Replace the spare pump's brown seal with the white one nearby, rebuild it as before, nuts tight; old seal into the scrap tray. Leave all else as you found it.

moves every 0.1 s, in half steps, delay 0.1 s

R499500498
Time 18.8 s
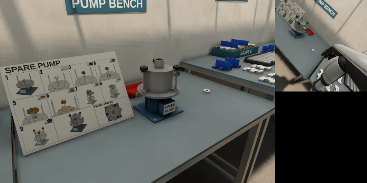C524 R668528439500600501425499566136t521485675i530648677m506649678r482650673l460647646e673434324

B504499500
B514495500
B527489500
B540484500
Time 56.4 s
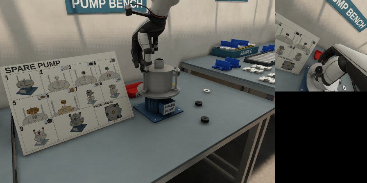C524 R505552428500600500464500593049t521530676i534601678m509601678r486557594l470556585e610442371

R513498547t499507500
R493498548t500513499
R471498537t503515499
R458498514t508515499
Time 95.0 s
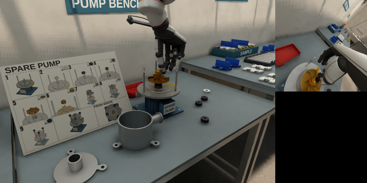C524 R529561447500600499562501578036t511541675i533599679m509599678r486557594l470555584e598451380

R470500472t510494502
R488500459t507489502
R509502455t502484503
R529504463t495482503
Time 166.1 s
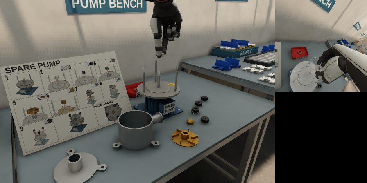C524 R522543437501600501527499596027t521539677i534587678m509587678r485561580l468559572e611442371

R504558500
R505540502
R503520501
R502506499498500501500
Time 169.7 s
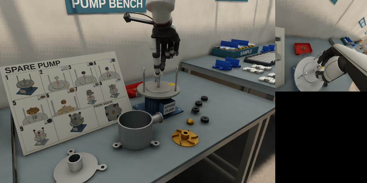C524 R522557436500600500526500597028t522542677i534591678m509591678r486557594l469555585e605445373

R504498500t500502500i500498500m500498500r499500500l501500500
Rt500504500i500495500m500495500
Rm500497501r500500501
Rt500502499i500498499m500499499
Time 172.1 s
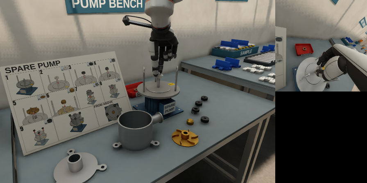C524 R520560437498600501526499597019t521546677i533585678m509589679r486557594l470555584e603446373

R510486497496500497500t500494500i500506500m500505500
R513486498498500496500
R512488496
R508492498
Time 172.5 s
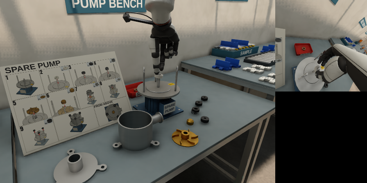C524 R521557436500600500526500597032t521540677i533593678m509593678r486557594l470555584e605445373

hold
hold
R502498499
Rt500503500i500498500m500498500
R501500497t500505500i500496500m500496500
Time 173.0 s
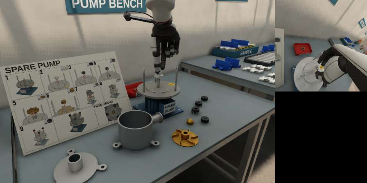C524 R522557436500600500526500597034t521539676i533594678m509594678r486557594l470555584e606445373

R501502497t500508500i500493500m500493500
Rt500504500m500496500
Rt500504500i500496500m500496500
Rt500503500i500496500m500496500
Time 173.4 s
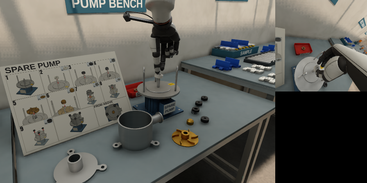C524 R522557436500600500526500597021t522546677i533587678m509588678r486557594l470555584e605445373

Rt500504500i500496500
Rt501509498i500496499m500496499r500500499l500500499
Rt500501500i500499500m500499500r499500500l500500501
Rt500509498i499496499m500496499r500500499l500500499
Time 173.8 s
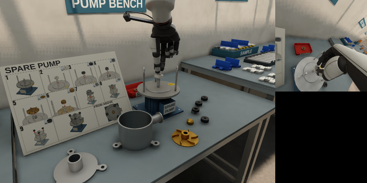C524 R522557436500600500526500597010t522552676i533583677m509583677r486557593l470555584e605445373

Rt501517494i499491497m500491496r500500496l501501497
R502506499t499497501i500501501m500501501r500500501l501500500
R504514498
R504520500i501505502m500506503
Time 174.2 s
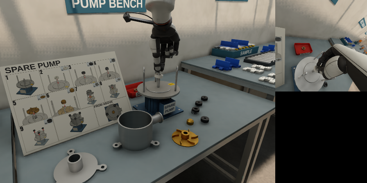C524 R522558435500600500526500597000t522558674i533580677m509580676r486557592l470555583e605445373

R503518501l500500501
R503518501
R504520498i500501500
hold
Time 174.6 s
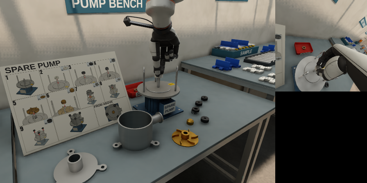C524 R522561436500600500526500597012t521550677i534582678m509583678r486557594l470555585e604446373

Rt501500500
hold
Ri500502500
Rt500502500i500500501m500499500
Rt501509497i500497499m500496498r500500498l500500498
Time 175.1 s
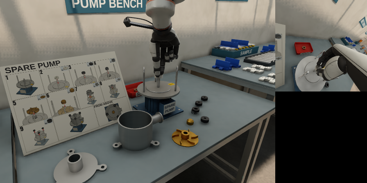C524 R522561436500600501526499597012t521550676i533583677m509583678r486557594l470555585e603446373

Rt502520493i499492497m500491496r500500496l501500496
Rt503528489i498487495m499487494r500500496
R504514500t502522492m499490496r500500496l501501496
R503518501t502525490i498492497m499489496r500500496l501501496
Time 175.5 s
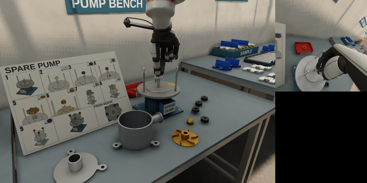C524 R522562435500600500526500597000t522557674i533575675m508579675r486557590l470555581e603446373

R504522503t502523491i499495498m500492497r500500496
Rt502519492i499497499m500495498r500501496l501501497
R504522503t502514495i500500501m501498500r500501496l500501497
Rt501510496i500502501m501500501r500501496l500501497
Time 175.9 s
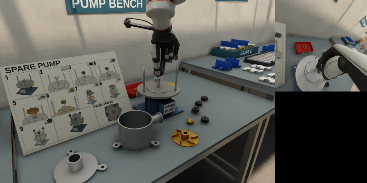C524 R522562435499600500526500597000t522558674i532573674m508575673r486557585l470557577e603446373

Rt501507498i500503502m501502502r500501496l500501497
R503522501t500503499i501505502m500504502l500501497
R503526501t500502500i501506503m500504503r499502498l500501498
R503532501r499502498l500501499
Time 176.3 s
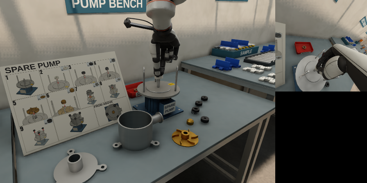C524 R522562435499600500526500597000t522557675i532573674m508575673r486558581l469558573e603446373

Rt500503499i501506502m501504503
Rr500502499
Rt500503499
Rt500504499
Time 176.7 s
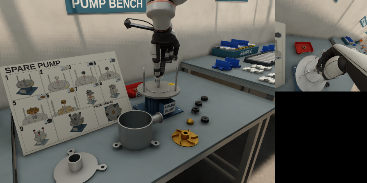C524 R522563435499600500526500597000t523557675i532573674m508575672r486561580l469559572e603447373

R503528501t500506498i500505502m501503503
R504514503t499502499i501507503m501505504r500499502l501499502
R504498503t499494501i501512504m501510505r500499506l501498507
R504490503t499488502i501514504m501512505r500495510l500498508
R504486503t499488502i501513503m501513504r500497511l500498505
R503488501i501507501m500509503l500500502
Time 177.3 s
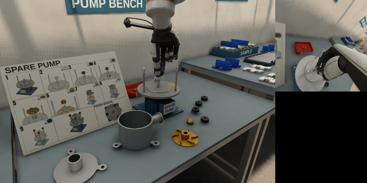C524 R522562435500600500526500597009t522552675i533583677m509582676r486559586l469557578e604446373

Ri500502500m500503501r500500503l501500502
R502502499m500499500r500501502
R502510499l500500502
R504514500i500499500l500500502
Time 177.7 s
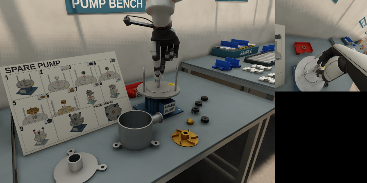C524 R522560436500600500526500597023t521545677i534589678m509590678r486557593l470557581e604446373

R504518500
R504524498l501499502
R502526499
R501532497t500501500
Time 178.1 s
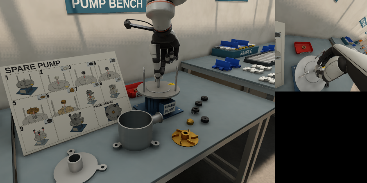C524 R522563436500600501526499597022t521544677i534588678m509587676r486557594l469556584e603447374

R501536497m500502503
R502536495t501506499i500498500m500503503r500500499
R502534495t501509498i500497499m500502503r500500497l500500498
Rr500500496l500500496
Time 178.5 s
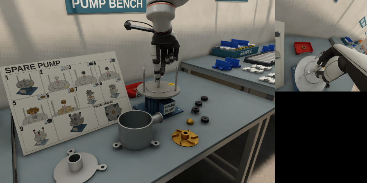C524 R522564436500600502526498597024t520542677i534588678m508586674r486557594l470556584e602447374

Rr500500496
Rr500501497l500501497
R504536496l501501499
R505538497
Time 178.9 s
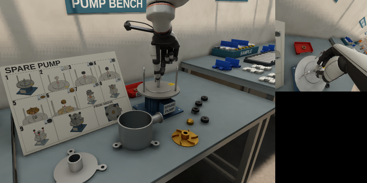C524 R522564436500600502526498597023t520543677i534587678m508587674r486557589l470556580e602447374

R505540497l501500501
R504540496r499500501
R504540496i499496499m501502503
hold
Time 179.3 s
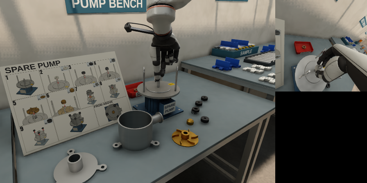C524 R522566436500600502526498597023t522543677i534588678m508586674r486558589l470557580e601448374

Rt500508498i499496499r500500499
hold
R504522498
R504530498
R504538498
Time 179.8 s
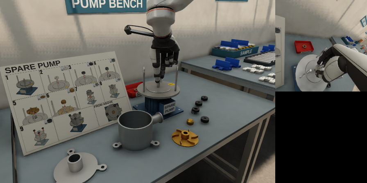C524 R522567436500600501526499597022t522543677i534588678m509585673r486558589l470557581e601448374

R504546498
R504548498
R504548498
R505546497
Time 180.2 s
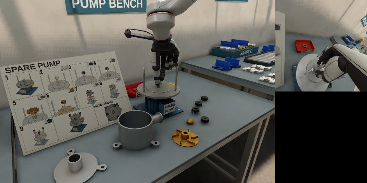C524 R522571436500600501526499597022t522543677i534588678m509585673r486558589l470557581e599449375

R505546497
R504544498
R504546496
R504548496
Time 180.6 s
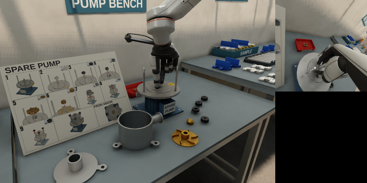C524 R522574436500600502526499597023t522542677i533587678m508584672r486558589l470557581e598450375

R507544496
hold
Rt500511498i499495499m501508508
Rt500512498i499494499l500500499
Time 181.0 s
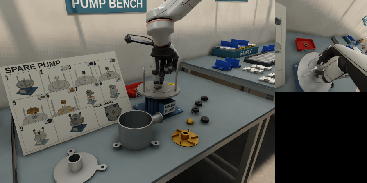C524 R522575436500600501525499597021t522542677i534589678m508579669r486558589l470557581e597451376

R507540496t500510498i499495499m500505506
R507522496t500503499i500498499m500501502l501500500
R507502496t500500499i500499500m500499500l500500501
R507500496t500499500i500501500m500501500
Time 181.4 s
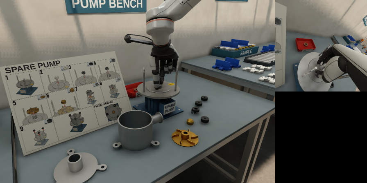C524 R522575436500600500525500597021t522542677i534589678m508580669r486558589l470557580e597451376

R505500497t500498500i500501500
Rt500498500i499502499m500502500
Rt500495500i499505499m500506501r500500501l501500500
Ri499506499m501514505r500500503l501499502
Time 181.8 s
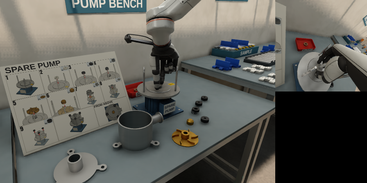C524 R522575436500600500526500597025t522540677i534592678m508581669r486558589l469557581e598450375

Ri500506500m501519508l501500502
Ri500502500m501521509r500500503l500500502
Rm501521509r500499502l500500502
Rm501521509r500499502
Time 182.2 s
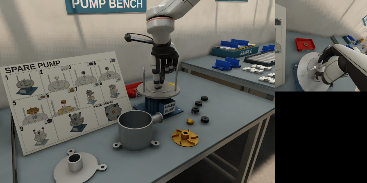C524 R522574436500600500526500597040t522536677i533598678m509597676r486558592l470556583e598450375

R503502501m500500501l501499501
Rm500493499
Rt500501500m499490498
Rm500493499
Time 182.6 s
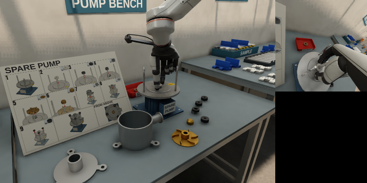C524 R522575436500600500526500597043t522536677i533597678m509602679r486557594l470555585e598450375

hold
R503492501
R503480501
R503460501
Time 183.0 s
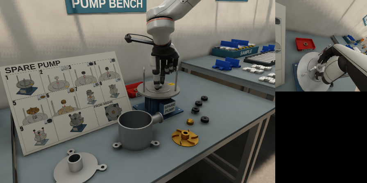C524 R522574436500600500526500597039t522536677i533597678m509597678r486557594l470555585e598450375

R502438499
R502422499
R503412501
R504410500
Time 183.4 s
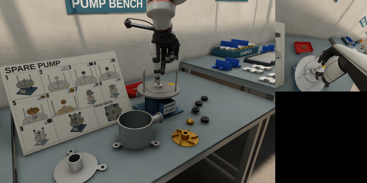C524 R522560436500600500526500597039t522536677i533597678m509597678r486557594l470555585e604446373

R508410498
R532430493500498500500t500495500i500504501m500505500
R573462486500496500500
R604488479500496500500i500504500
